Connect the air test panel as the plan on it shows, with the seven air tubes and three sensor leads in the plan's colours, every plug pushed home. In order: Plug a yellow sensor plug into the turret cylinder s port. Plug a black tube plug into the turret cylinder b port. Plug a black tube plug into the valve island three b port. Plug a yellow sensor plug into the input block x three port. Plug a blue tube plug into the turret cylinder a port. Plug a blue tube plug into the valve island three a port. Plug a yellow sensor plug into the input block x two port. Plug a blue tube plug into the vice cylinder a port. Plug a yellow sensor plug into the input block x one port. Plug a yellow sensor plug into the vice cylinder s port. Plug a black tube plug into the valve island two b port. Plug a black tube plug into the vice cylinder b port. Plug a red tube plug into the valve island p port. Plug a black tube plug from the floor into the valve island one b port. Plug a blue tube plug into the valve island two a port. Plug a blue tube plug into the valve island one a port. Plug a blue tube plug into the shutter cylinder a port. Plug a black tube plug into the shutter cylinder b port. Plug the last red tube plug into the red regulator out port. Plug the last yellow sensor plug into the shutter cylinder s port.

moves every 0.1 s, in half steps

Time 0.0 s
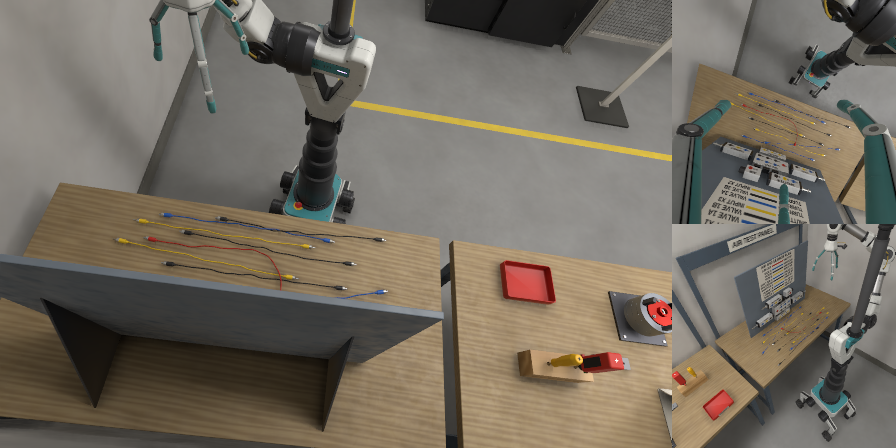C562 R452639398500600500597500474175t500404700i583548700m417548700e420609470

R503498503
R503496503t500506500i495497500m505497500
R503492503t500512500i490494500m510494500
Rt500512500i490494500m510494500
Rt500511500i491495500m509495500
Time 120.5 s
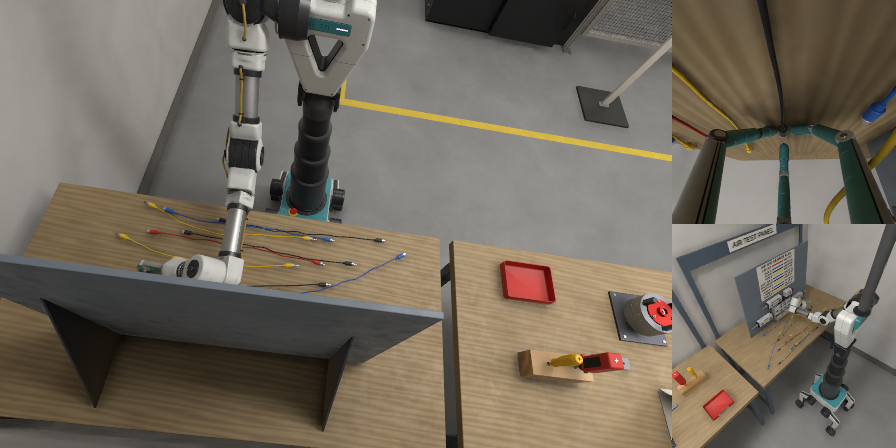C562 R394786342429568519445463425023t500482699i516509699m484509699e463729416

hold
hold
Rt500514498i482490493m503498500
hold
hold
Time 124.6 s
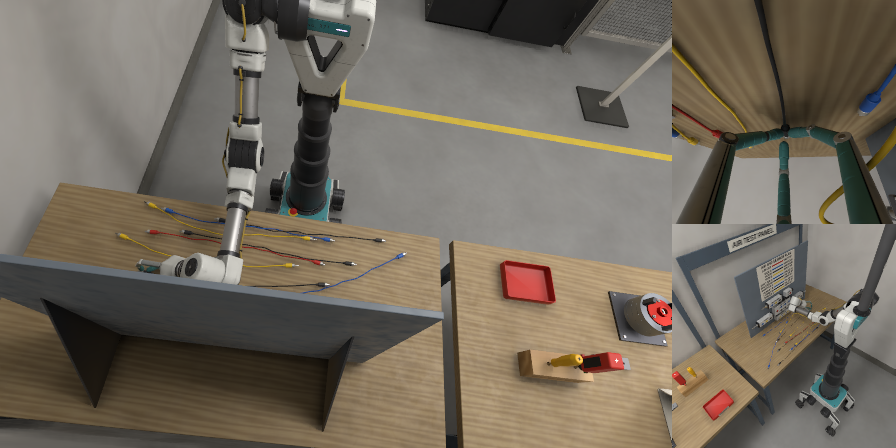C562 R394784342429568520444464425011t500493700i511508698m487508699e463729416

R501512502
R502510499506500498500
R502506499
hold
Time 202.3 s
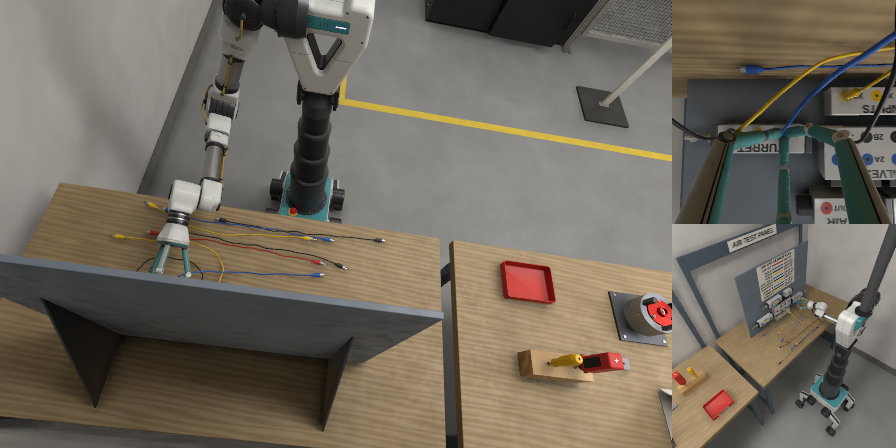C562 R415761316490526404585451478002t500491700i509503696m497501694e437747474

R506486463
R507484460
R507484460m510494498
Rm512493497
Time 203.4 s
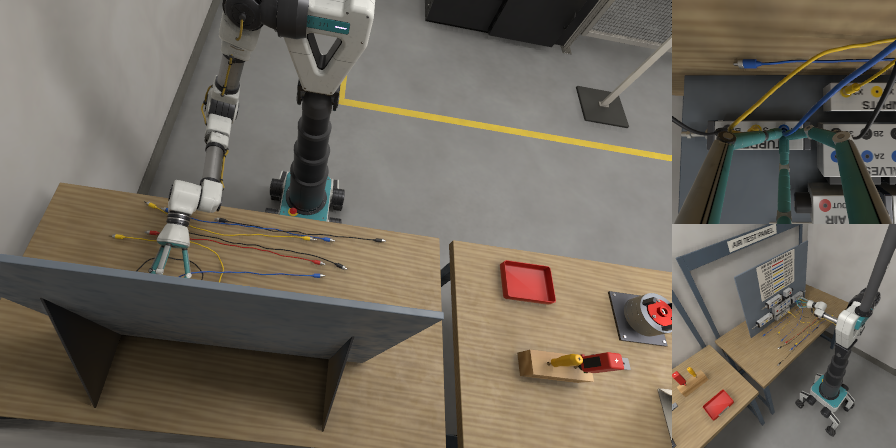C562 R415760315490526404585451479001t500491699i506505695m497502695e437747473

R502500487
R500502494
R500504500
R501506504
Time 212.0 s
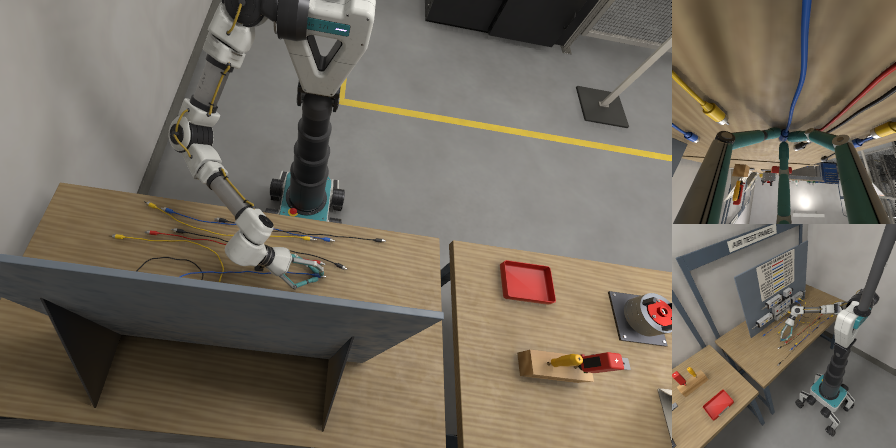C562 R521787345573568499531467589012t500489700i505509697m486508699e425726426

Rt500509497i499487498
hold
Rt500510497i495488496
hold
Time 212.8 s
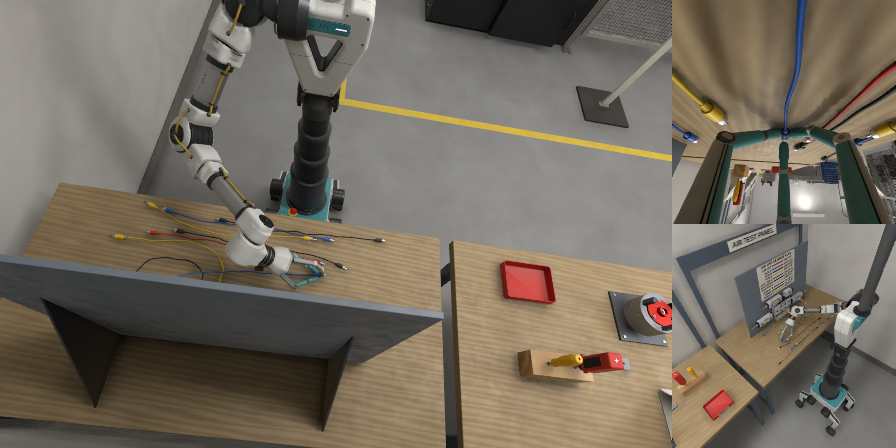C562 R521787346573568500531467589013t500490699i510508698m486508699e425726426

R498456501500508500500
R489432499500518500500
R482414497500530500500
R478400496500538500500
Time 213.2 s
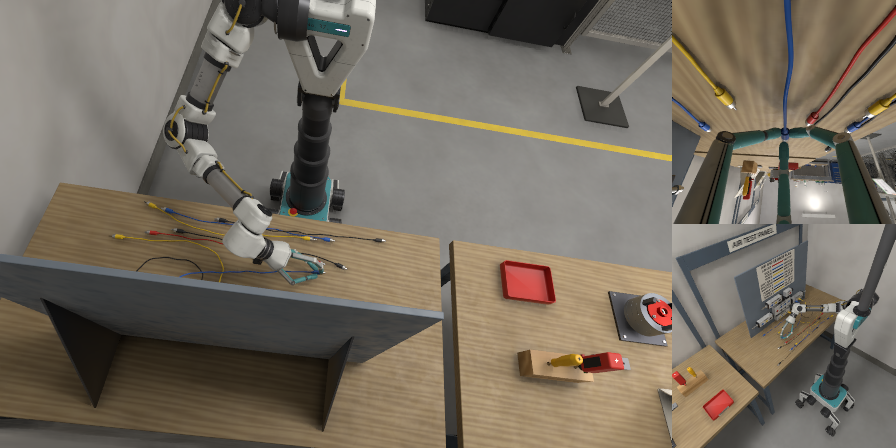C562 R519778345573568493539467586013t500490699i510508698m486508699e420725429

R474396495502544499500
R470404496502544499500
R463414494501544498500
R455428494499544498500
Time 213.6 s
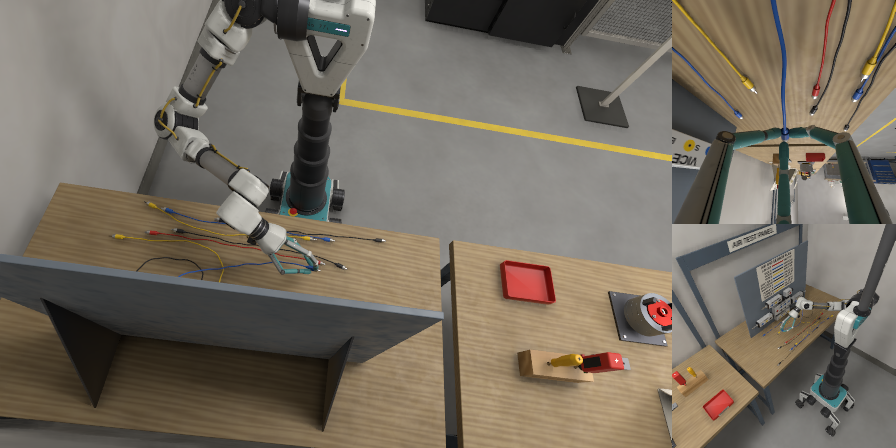C562 R514761342569568475560466573013t500490699i510508698m486508699e413724436

R446440494499546498500
R440454494502546499500
R431464493502546499500e483510551
R427474494502544499500e486512552
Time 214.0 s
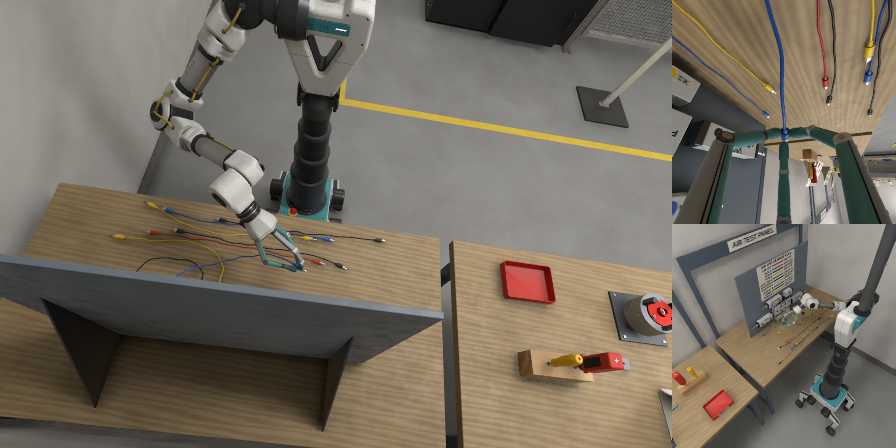C562 R502752340560568458577466553013t500490699i510508698m486508699e409725443

R424478495500544500500
R423478493500544500500
R425478492500546500500
R425478492500546500500
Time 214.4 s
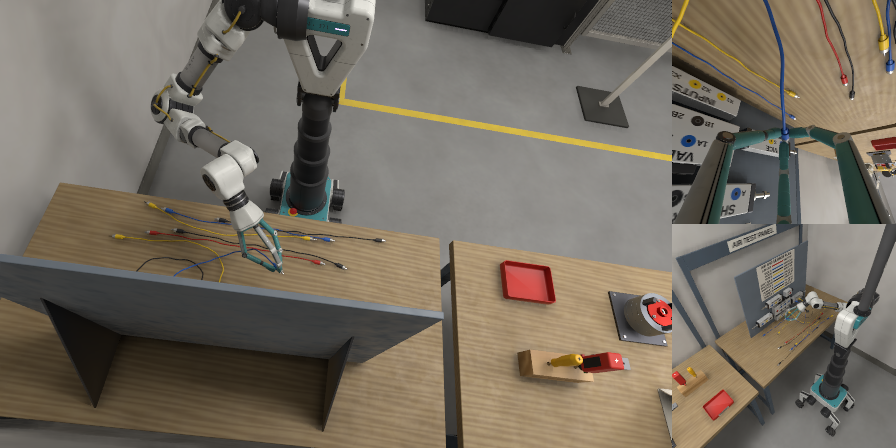C562 R488749337547568444588465531013t500490699i510508698m486508699e407727451

R425480492500546500500
R425480492500546500500
R427480492500544500500e515518523
R426478490500544500500
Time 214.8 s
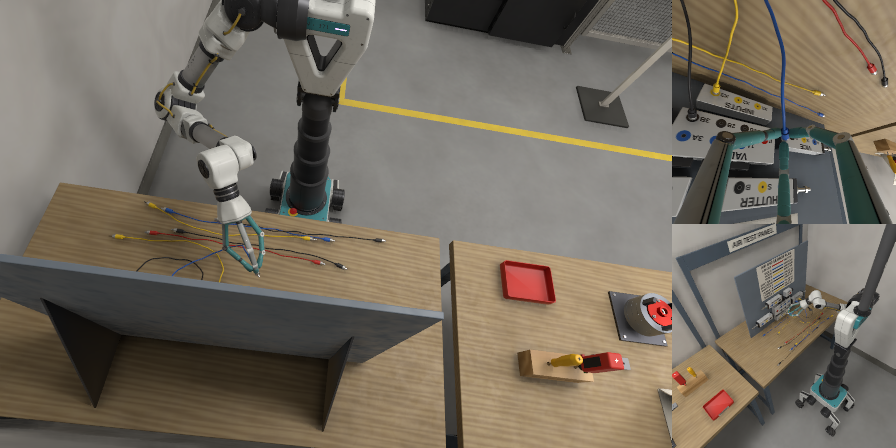C562 R475746335533568435593464509013t500490699i510508698m486508699e408729456

R427482485500544500500
R429486478500544500500
R434492471500542500500
R439500461500540500500
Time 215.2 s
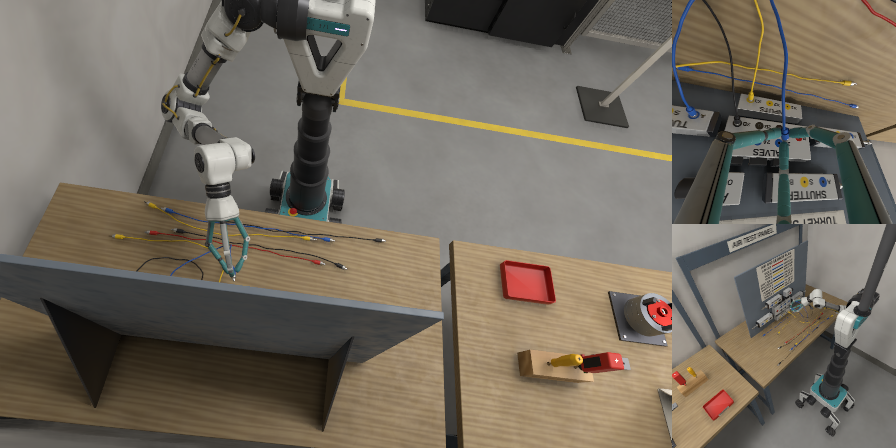C562 R459744331513568428591464482013t500490699i510508698m486508699e412732456

R443506454500538500500
R448510448500534500500
R456514446500530500500
R467512455498522501500
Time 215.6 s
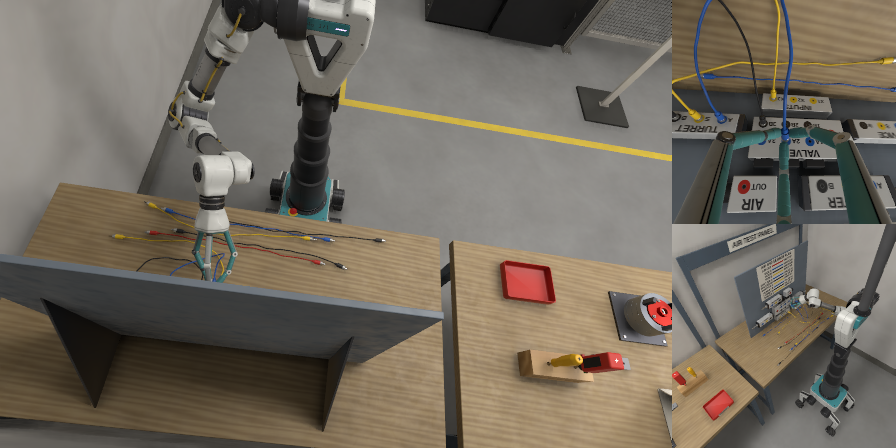C562 R449745322499569427586463464013t500490699i510508698m486508699e418734451

R479510469498516501500
R489502482
hold
R499498498501502502500
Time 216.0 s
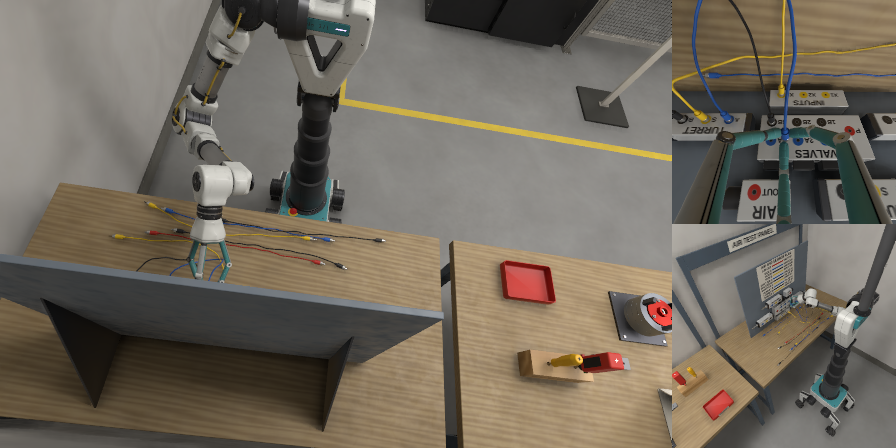C562 R445747318494568427583463458013t500490699i510508698m486508699e420735448

hold
R502498501
hold
hold
hold
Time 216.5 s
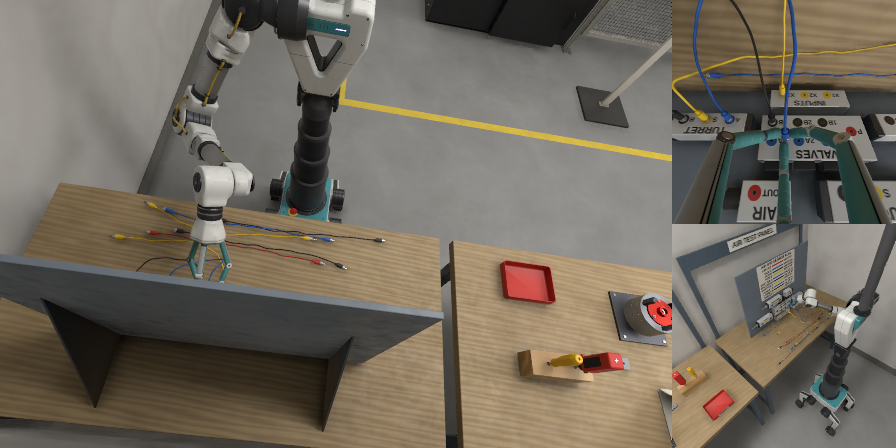C562 R445747318493568427583464458013t500490699i510508698m486508699e420735447

R486500496502502499500
R472502489506502498500
R461502480508504500500
R466500476
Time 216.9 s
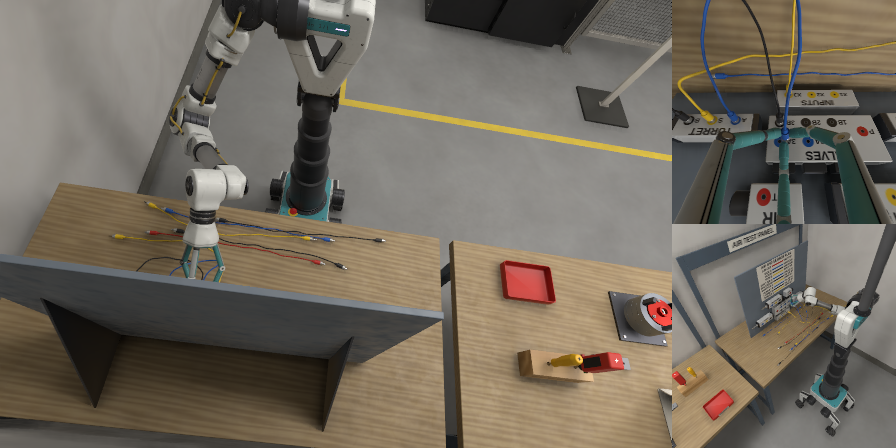C562 R440748315492571430582465455013t500490699i510508698m486508699e419733446

R479500477504502501500
R490498480
R498496484
R502496487
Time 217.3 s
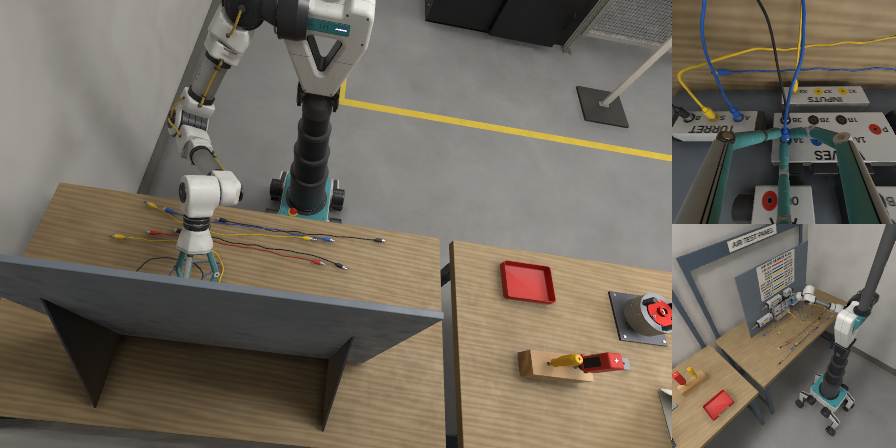C562 R438748312492572431582465454013t500490699i510508698m486508699e419732442

R504494491
R504494491
hold
hold
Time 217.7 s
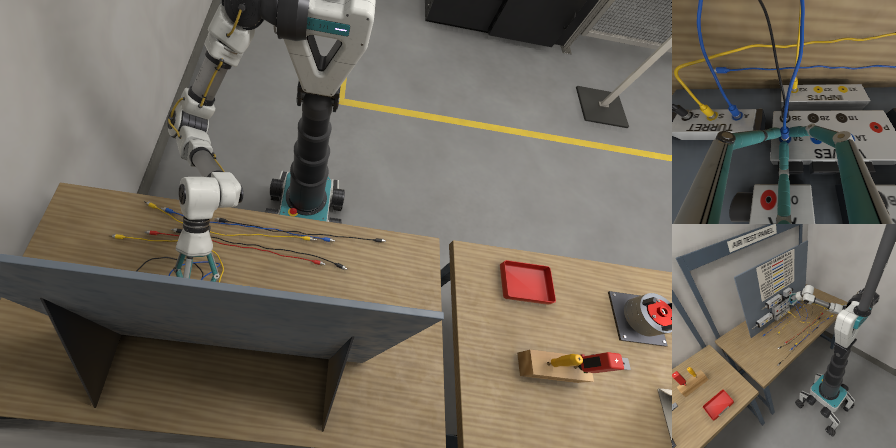C562 R438748311491572431582466454013t500490700i511507698m486508699e419731441

hold
hold
hold
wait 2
Rt500505499i496495498
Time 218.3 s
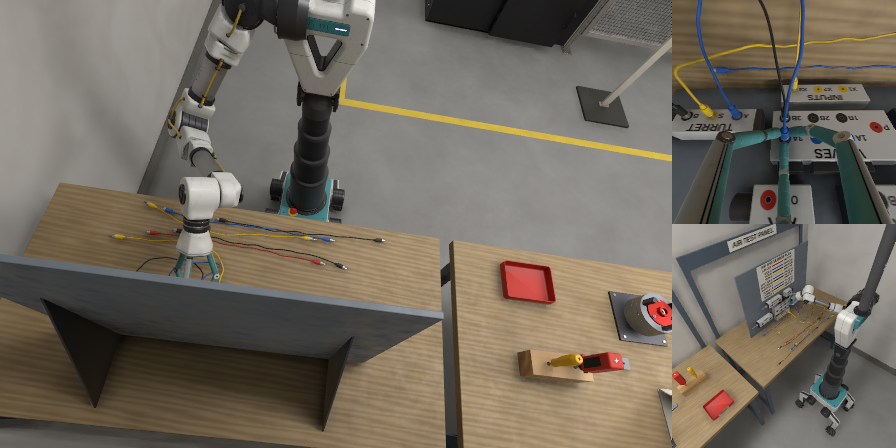C562 R438748311491572431582466454013t500490700i511507698m486508699e419731440

Rt500499500i500500501
R501498498i501500500m499501500
R501498498t500499500i501501500m498501500
Rt500498500i501501499m497501500
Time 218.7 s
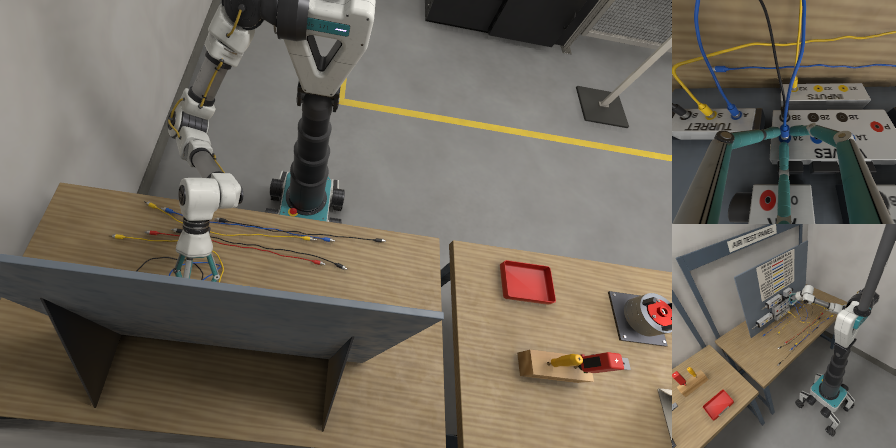C562 R438748310492572431582465454017t500488700i513508699m485508699e419731440

Rt500497500i502501500m497502500
Rt500493499i504502500m494503500
Ri503502501m494504501
Rt500497500i501501501m493504501
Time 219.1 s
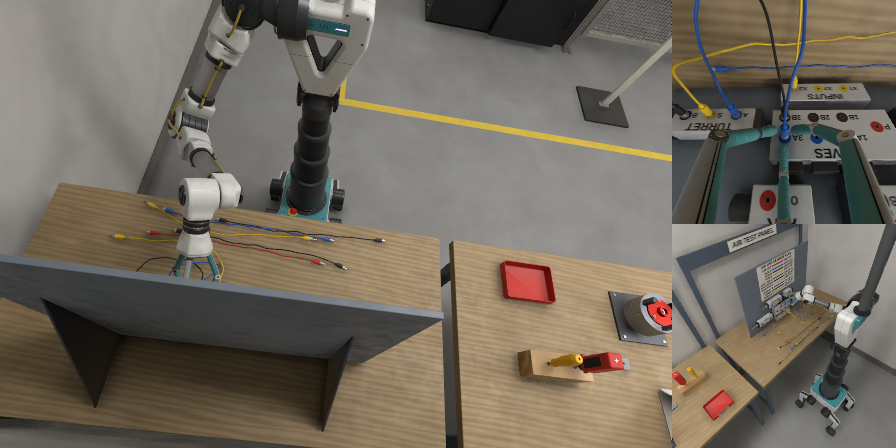C562 R438748310492572431582465454024t500482699i516510699m484509698e419731440

Rm493504502
R502498501496500501500m493504502
R501500504490500501500m492505502
R503504510482500501500
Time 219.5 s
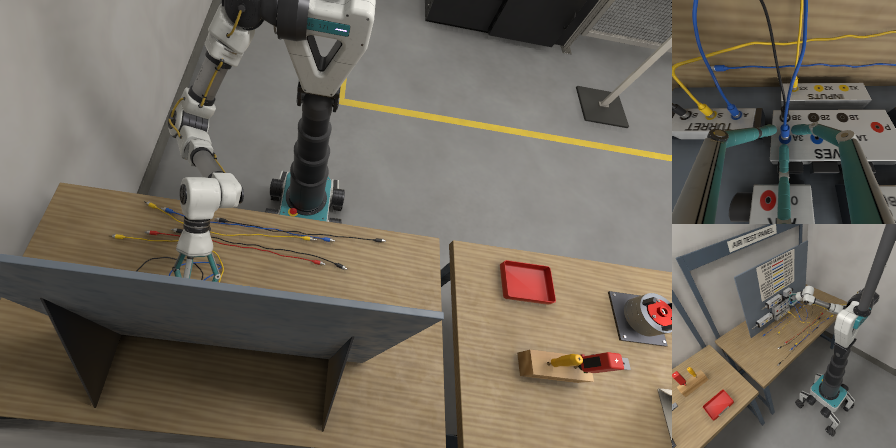C562 R438748310491569429582464455026t500480700i517510700m483510699e419732442

R504508513471500502500m492505502
R505512517464498504500m493504502
R505514519458498506500
R504514520455498504500m501499500
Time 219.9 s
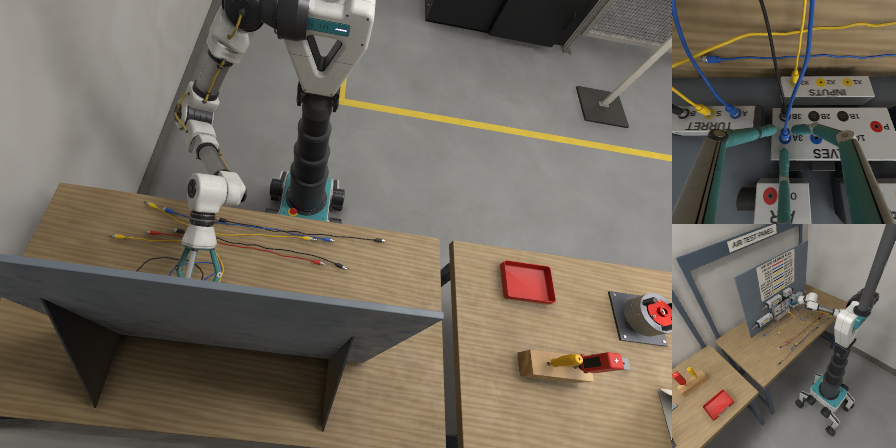C562 R438749312491553416583458464032t500480700i517510700m475515701e420737454

R504516520455498504500m506496499
R505514519458498506500m507495499
R505514517464498504500m505497499
R506510513470498504500
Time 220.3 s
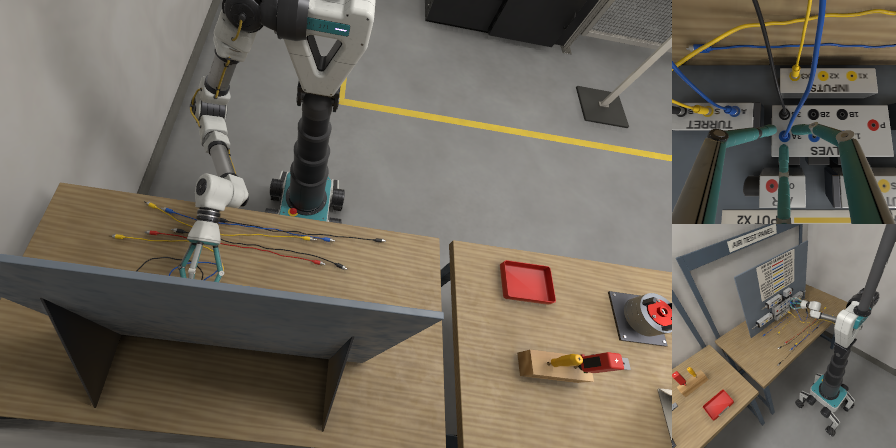C562 R438750314491532406584452475027t500480700i517510700m482510700e428743468

R503508510478500502500
R504504507486500502500
hold
hold
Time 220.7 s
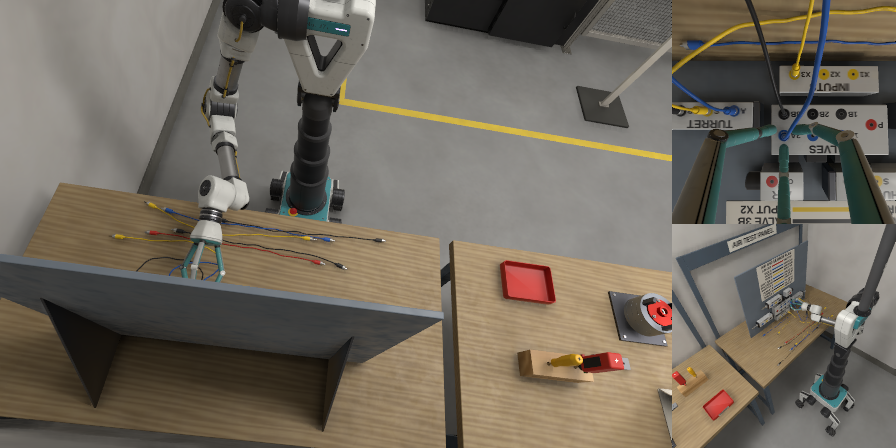C562 R439751315491524403585451479026t500480700i517510700m483510699e436746473

hold
Rt500510500i490494500m510494500
Rt500514498i483490494m517490494
Rt500515497i483490493m517490493
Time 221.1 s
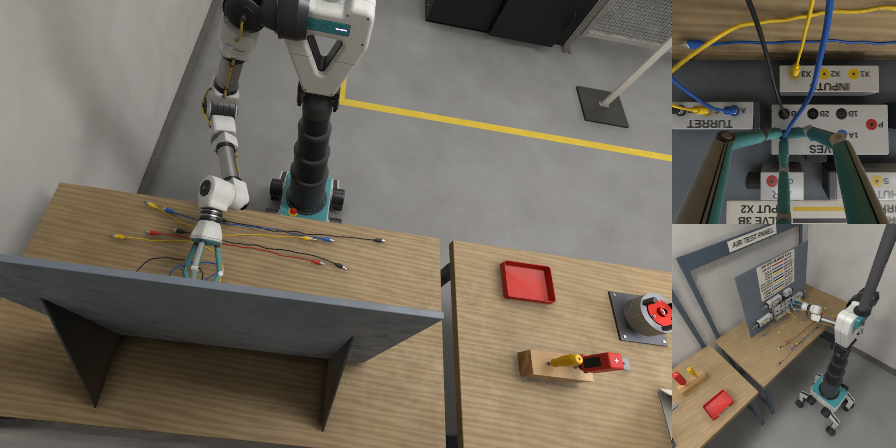C562 R439751315491524403585451480005t500491699i507505698m492504697e436746473

Rt500515496i485491493m517491492
Rt500517495i484489492m517491492
Rm517491492
hold
Rt500514495
Rm516490492
Ri484487491m516489492
hold
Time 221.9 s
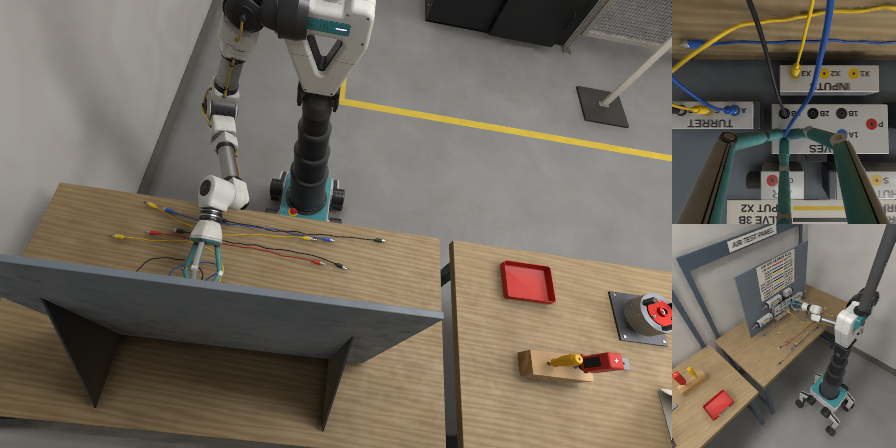C562 R439751315490524403585451480002t500493699i506505697m494504696e436746473

hold
R500494500
R499490498
R500488494
R501490487
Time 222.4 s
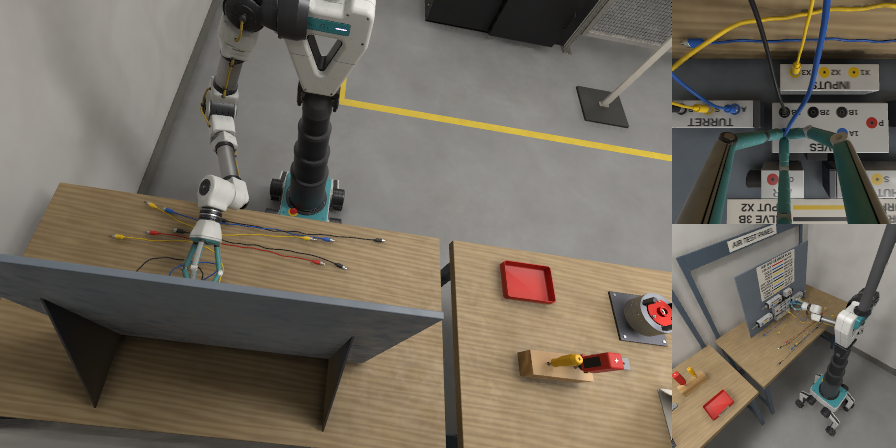C562 R438750315491524403585451479002t500493699i507505697m495503696e435746473

R499492484
R498494480m514492495
R497496476m515491494
R498496471m516490493
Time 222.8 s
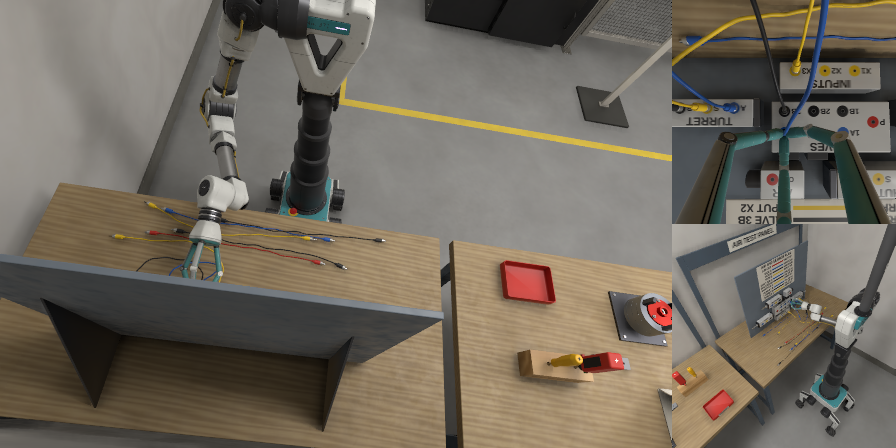C562 R438750314491524404585451479002t500492699i508504697m496503695e435746472

Rm516490492
Rm516490492
Rm516490491
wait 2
R498496471
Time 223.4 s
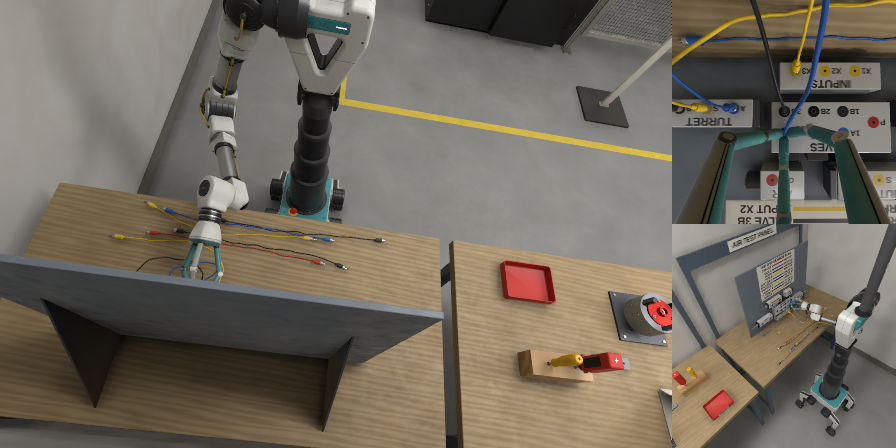C562 R438750314491525404585451479002t500492699i509503696m496502695e435746471

R499494469
hold
hold
R498492465
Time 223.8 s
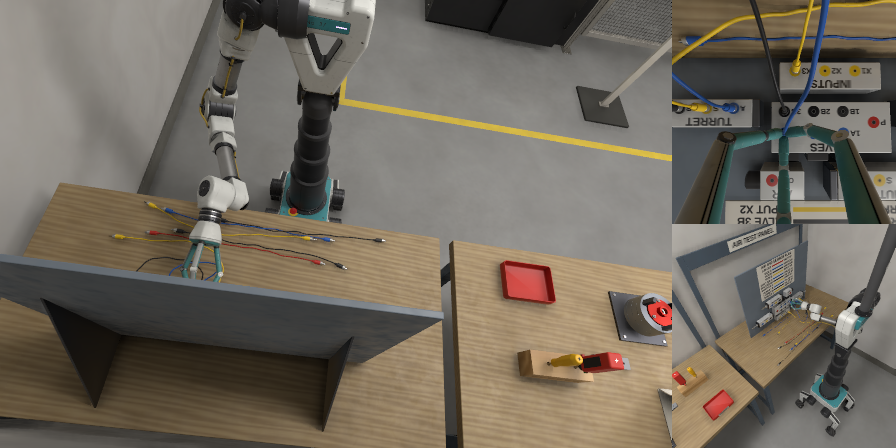C562 R438750313490525404585451479002t500491699i509503696m496502694e435746471

R498490463
R498490463
R499494469
hold
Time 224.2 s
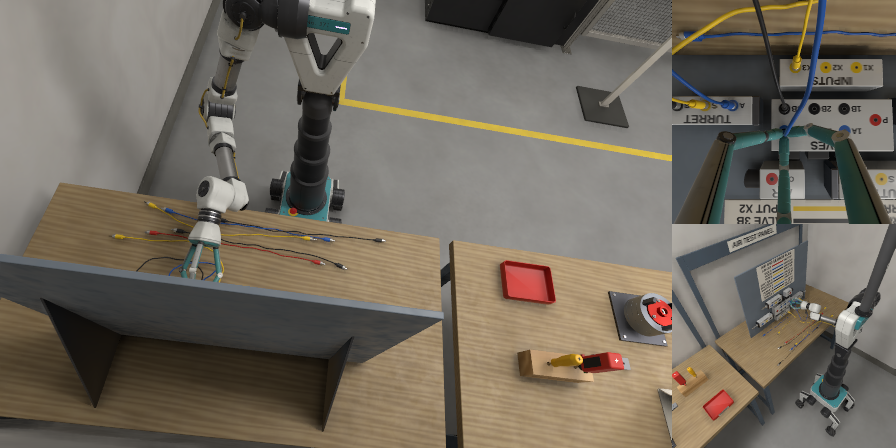C562 R438749312490525404585452479002t500492699i510503696m497502694e434746469

hold
R500500477
R499502484
R500502492
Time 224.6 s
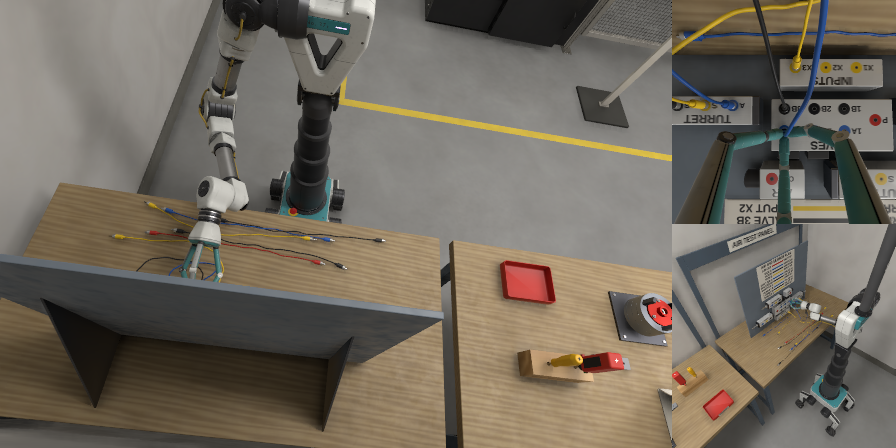C562 R438749313490525404585452479002t500492699i510504697m497503694e434746470

R502504499
R501504504
R502504508
R502502508m511492496
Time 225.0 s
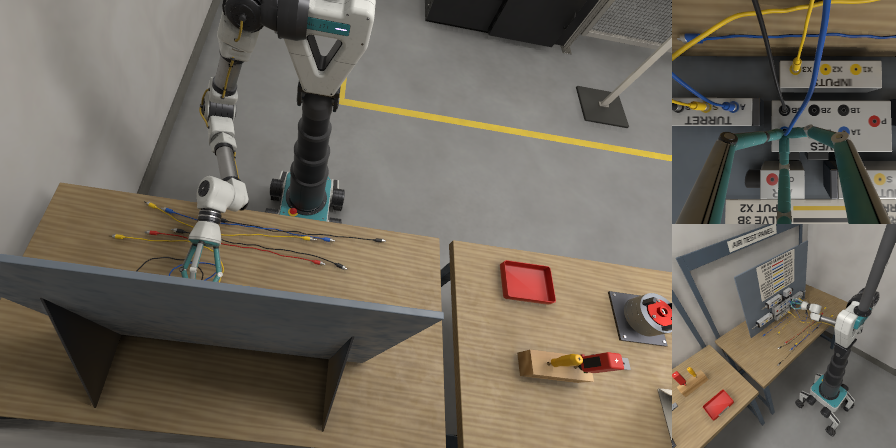C562 R438749313491524403585451479000t500493699i508505697m499501693e435746471

Rm511492497
Rm510492497
Ri483487492m512491496
Ri484487492m513490494
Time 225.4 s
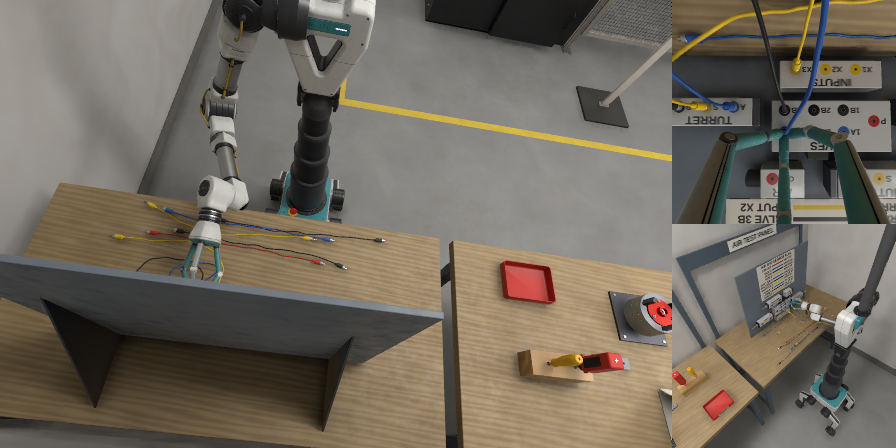C562 R438749313490524403585451480000t500493699i507505697m499501695e435746472

Rm515489492
Rt500491500i508503503m485508505
Rt500485500i513506503m479512505
R502492508t500484500i515506503m477514505
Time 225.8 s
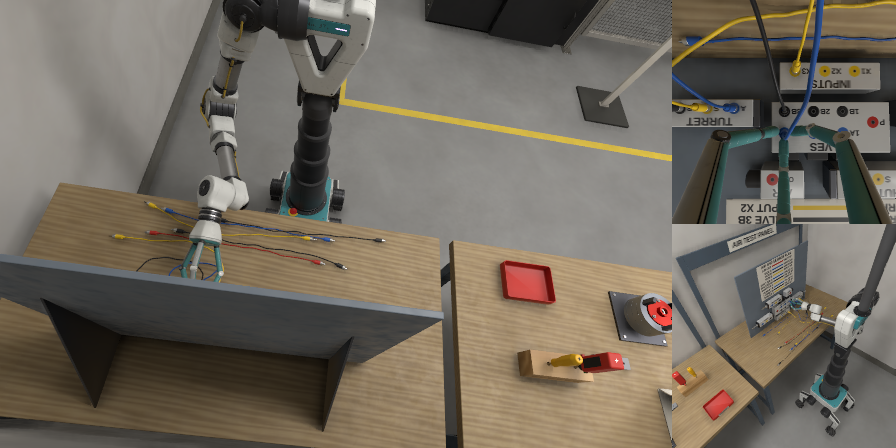C562 R438750314491524403585451479013t500485699i512507699m492504697e435746472

R503472512500500500500t500494500i507503501m481512504
R504454520508500500500t500502500i499500500m499501500
R502440529518500499500m506496499
R502436530530500498500m508495499
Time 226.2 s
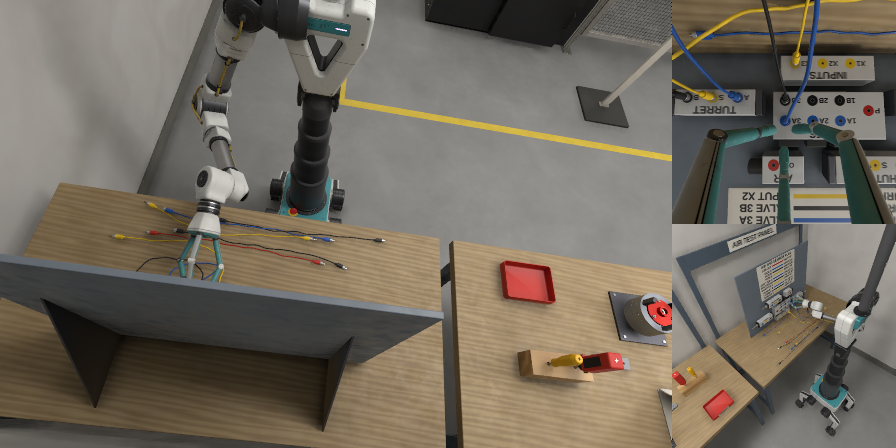C562 R438743317490530405585452476029t500480699i517510700m480511700e429744472

R507442531540498495500t500501500
R515452529543492496500
R523462529543484498500
R534476524535472500500
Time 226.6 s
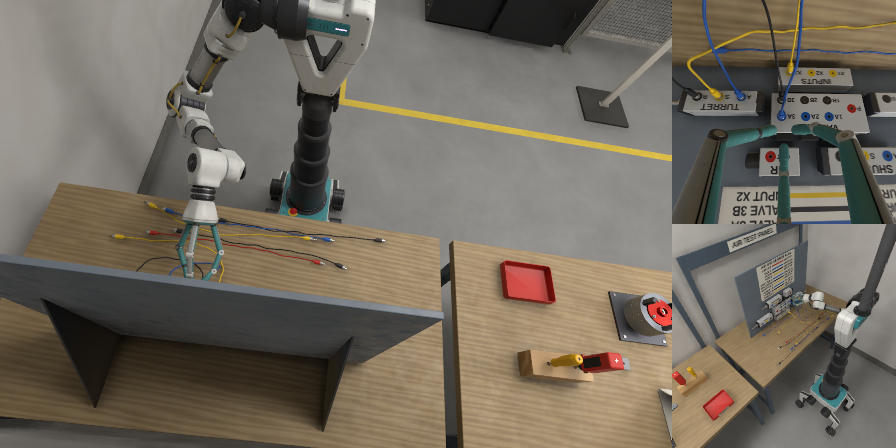C562 R441737323496552414585457470025t500481699i517510700m483509700e413735463

R540488518524464504500
R545502512515458502500e441450492
R548508509509454502500e446454499
R550508507504452501500
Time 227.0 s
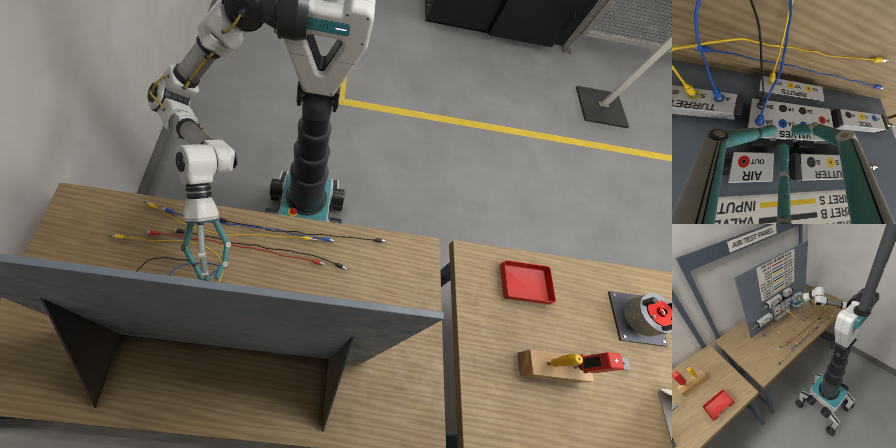C562 R450738325516559421591461488025t500481699i517510700m483509700e403726460

R549512505502452501500
R549512505502454501500
R549512505503454503500
R549512505503454503500
